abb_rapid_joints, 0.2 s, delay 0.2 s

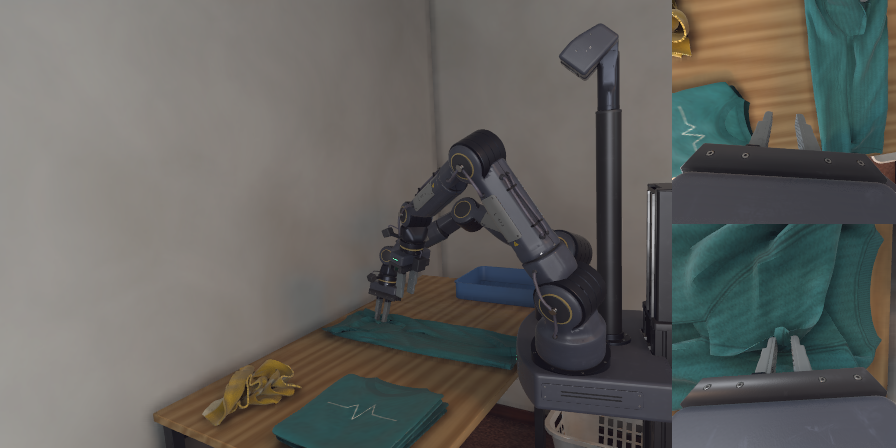R joints 25 66 13 49 -22 53 -84, 660 -363 790, 19 17 -97, 93 -33 13, 20. L joints -28 35 7 97 -29 48 22, 470 -23 994, 22 -13 -97, -49 -87 0, 33. Torso joints 515. Base. Camera 88 1336 1404, 38 -91 -15, -92 -38 -8
T_ROB_R: MoveAbsJ [25.5,66.0,13.2,48.6,-21.7,53.5,-83.6], vmax, fine, tool0;
T_ROB_R: g_MoveTo 19.6;
T_ROB_L: MoveAbsJ [-28.3,35.2,6.7,96.7,-29.3,48.1,21.8], vmax, fine, tool0;
T_ROB_L: g_MoveTo 32.5;
Set_torso [514.9];
Set_base [0.0,0.0,0.0];

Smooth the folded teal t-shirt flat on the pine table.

T_ROB_R: MoveAbsJ [23.4,62.0,9.8,57.5,-23.5,51.3,-77.8], vmax, fine, tool0;
Set_base [0.0,-0.2,0.0];
